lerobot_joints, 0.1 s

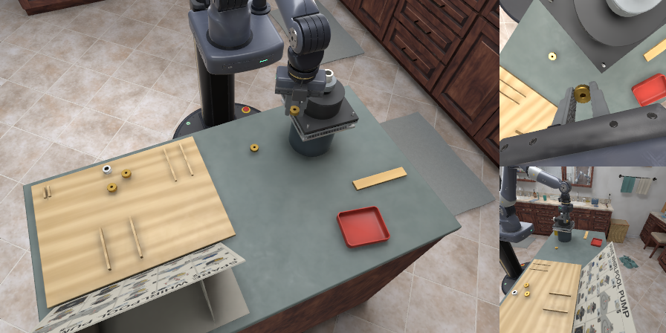R joints -2 36 70 0 74 -154, 564 16 1092, 0 0 -100, 41 91 0, 23. Torso joints 570. Base. Camera 1113 -317 1782, -51 21 -83, 33 94 3
{"j1.pos": -1.7, "j2.pos": 35.8, "j3.pos": 70.4, "j4.pos": 0.0, "j5.pos": 73.6, "j6.pos": -154.4, "grip.pos": 21, "t1.pos": 569.9, "forward.pos": 0.0, "left.pos": 0.0, "turn_left.pos": 0.0}

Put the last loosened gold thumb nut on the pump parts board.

{"j1.pos": 5.5, "j2.pos": 35.5, "j3.pos": 72.5, "j4.pos": -0.1, "j5.pos": 71.9, "j6.pos": -139.0, "grip.pos": 0, "t1.pos": 569.9, "forward.pos": 0.0, "left.pos": 0.0, "turn_left.pos": 0.0}
